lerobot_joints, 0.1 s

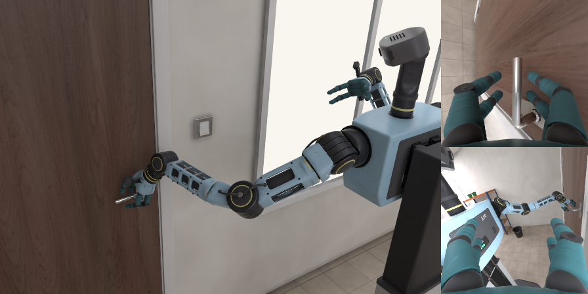R joints 32 26 1 118 128 -94 75, 331 -102 1347, -35 93 -7, 89 31 -32, 112, tips 19 -66 131, 19 66 131, -19 66 131, -19 -66 131. L joints 28 50 -3 64 -148 60 -9, 580 639 1024, 52 37 -77, 83 0 56, 40, tips 18 28 131, 19 -28 131, -19 -28 131, -19 28 131. Torso joints 828. Camera -604 1062 1820, 75 -50 -44, -54 -84 3
{"right_j1.pos": 31.8, "right_j2.pos": 25.5, "right_j3.pos": 1.3, "right_j4.pos": 118.3, "right_j5.pos": 128.4, "right_j6.pos": -93.8, "right_j7.pos": 75.3, "right_grip.pos": 100, "right_thumb_x.pos": 18.6, "right_thumb_y.pos": -65.8, "right_thumb_z.pos": 131.2, "right_index_x.pos": 18.6, "right_index_y.pos": 65.7, "right_index_z.pos": 131.2, "right_middle_x.pos": -18.6, "right_middle_y.pos": 65.7, "right_middle_z.pos": 131.2, "right_ring_x.pos": -18.6, "right_ring_y.pos": -65.7, "right_ring_z.pos": 131.2, "left_j1.pos": 28.4, "left_j2.pos": 49.8, "left_j3.pos": -3.4, "left_j4.pos": 63.6, "left_j5.pos": -147.6, "left_j6.pos": 60.0, "left_j7.pos": -8.9, "left_grip.pos": 36, "left_thumb_x.pos": 18.3, "left_thumb_y.pos": 28.2, "left_thumb_z.pos": 131.4, "left_index_x.pos": 18.6, "left_index_y.pos": -28.4, "left_index_z.pos": 131.3, "left_middle_x.pos": -18.6, "left_middle_y.pos": -28.4, "left_middle_z.pos": 131.3, "left_ring_x.pos": -18.6, "left_ring_y.pos": 28.3, "left_ring_z.pos": 131.3, "t1.pos": 828.2}

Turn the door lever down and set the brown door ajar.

{"right_j1.pos": 31.8, "right_j2.pos": 25.5, "right_j3.pos": 1.3, "right_j4.pos": 118.3, "right_j5.pos": 128.4, "right_j6.pos": -93.8, "right_j7.pos": 75.3, "right_grip.pos": 100, "right_thumb_x.pos": 18.6, "right_thumb_y.pos": -65.8, "right_thumb_z.pos": 131.2, "right_index_x.pos": 18.6, "right_index_y.pos": 65.7, "right_index_z.pos": 131.2, "right_middle_x.pos": -18.6, "right_middle_y.pos": 65.7, "right_middle_z.pos": 131.2, "right_ring_x.pos": -18.6, "right_ring_y.pos": -65.7, "right_ring_z.pos": 131.2, "left_j1.pos": 28.6, "left_j2.pos": 49.8, "left_j3.pos": -3.5, "left_j4.pos": 63.4, "left_j5.pos": -147.6, "left_j6.pos": 59.8, "left_j7.pos": -8.9, "left_grip.pos": 30, "left_thumb_x.pos": 18.3, "left_thumb_y.pos": 22.2, "left_thumb_z.pos": 131.4, "left_index_x.pos": 18.6, "left_index_y.pos": -22.4, "left_index_z.pos": 131.3, "left_middle_x.pos": -18.6, "left_middle_y.pos": -22.4, "left_middle_z.pos": 131.3, "left_ring_x.pos": -18.6, "left_ring_y.pos": 22.3, "left_ring_z.pos": 131.3, "t1.pos": 828.2}
